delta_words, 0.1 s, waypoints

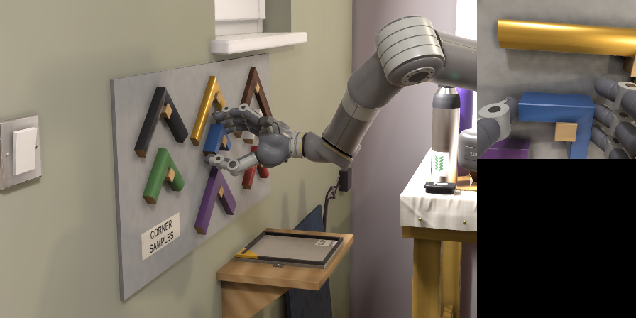R -47 287 1783, -94 -1 35, 25 -72 65, 79, tips 0 -52 176, 30 49 178, 0 50 178, -30 50 178. Camera 1517, 0 18 98, 100 2 0

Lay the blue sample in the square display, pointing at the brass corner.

R right 1 tipaway 0 close 17t500508499i500496499m500495499r500496499
